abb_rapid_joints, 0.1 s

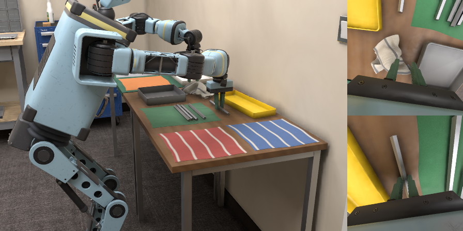R joints 109 -1 -92 49 -97 82 -41, 613 -4 796, 0 -1 -100, -100 -2 0, 14. L joints 126 38 -105 89 -84 80 -40, 568 220 874, 1 0 -100, -100 0 -1, 31. Torso joints 376. Base. Camera -102 -1614 1381, 28 90 -34, 95 -30 -1
T_ROB_R: MoveAbsJ [109.3,-0.6,-91.8,49.4,-96.7,82.4,-40.7], vmax, fine, tool0;
T_ROB_R: g_MoveTo 14.1;
T_ROB_L: MoveAbsJ [126.4,37.8,-104.8,89.1,-84.4,79.6,-40.0], vmax, fine, tool0;
T_ROB_L: g_MoveTo 31.3;
Set_torso [376.3];
Set_base [0.0,0.0,0.0];

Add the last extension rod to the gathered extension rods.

T_ROB_R: MoveAbsJ [110.4,0.3,-91.4,51.6,-96.3,83.5,-39.5], vmax, fine, tool0;
T_ROB_R: g_MoveTo 9.6;
